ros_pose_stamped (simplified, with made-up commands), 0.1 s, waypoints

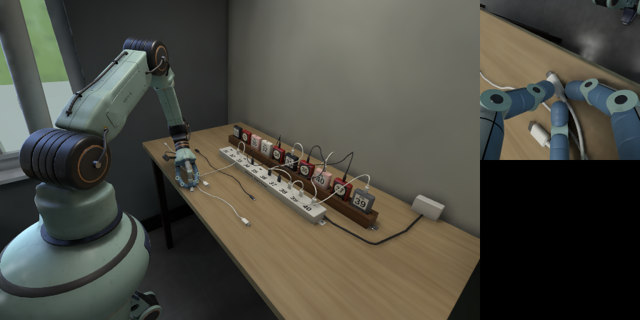R 330 176 18, -15 -69 -71, 15 69 -71, 13, tips 0 -15 147, 13 7 146, -13 7 147. Base. Camera 25 -559 556, 53 70 -48, 81 -59 3
pose: {position: {x: 0.3299, y: 0.1759, z: 0.0177}, orientation: {x: -0.101, y: -0.919, z: 0.380, w: 0.040}}
gripper: {position: 0.0132}
thumb: {thumb_x: 0.0000, thumb_y: -0.0148, thumb_z: 0.1468}
index: {index_x: 0.0125, index_y: 0.0073, index_z: 0.1463}
middle: {middle_x: -0.0128, middle_y: 0.0069, middle_z: 0.1466}
base: {forward: 0.0000, left: 0.0000, turn_left: 0.000}

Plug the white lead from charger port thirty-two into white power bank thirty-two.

pose: {position: {x: 0.3287, y: 0.1743, z: 0.0137}, orientation: {x: -0.078, y: -0.921, z: 0.381, w: 0.031}}
gripper: {position: 0.0138}
thumb: {thumb_x: 0.0000, thumb_y: -0.0143, thumb_z: 0.1464}
index: {index_x: 0.0127, index_y: 0.0071, index_z: 0.1466}
middle: {middle_x: -0.0127, middle_y: 0.0074, middle_z: 0.1465}
